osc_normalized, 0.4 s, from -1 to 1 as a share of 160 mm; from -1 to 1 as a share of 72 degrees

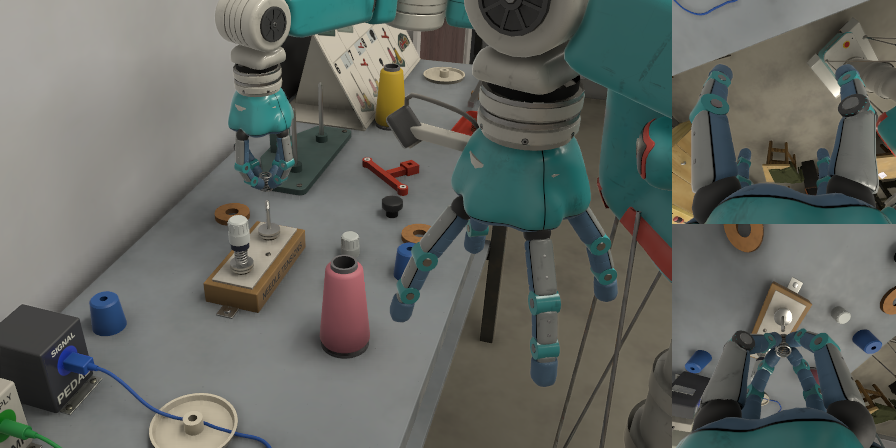R 594 -191 130, -1 0 -100, -70 72 0, 12, tips 0 -13 122, 12 0 122, 0 12 122, -13 0 122. L 445 304 284, 0 0 -100, 0 -100 0, 126, tips 0 73 123, 73 0 123, 0 -73 123, -73 0 123. Base. Camera 612 698 599, -11 -84 -52, -99 13 -1

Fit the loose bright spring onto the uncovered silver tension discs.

[0.006, -0.014, -0.066, 0.000, 0.000, 0.037, 1.00, 0.000, 0.000, 0.000, 0.000, 0.000, 0.000, 0.000, 0.000, 0.000, 0.000, 0.000, 0.000, 0.000, 0.000, 0.000, 0.000, 0.000, 0.000, -1.00, 0.000, 0.000, 0.000, 0.000, 0.000, 0.000, 0.000, 0.000, 0.000, 0.000, 0.000, 0.000, 0.000, 0.000, 0.000]
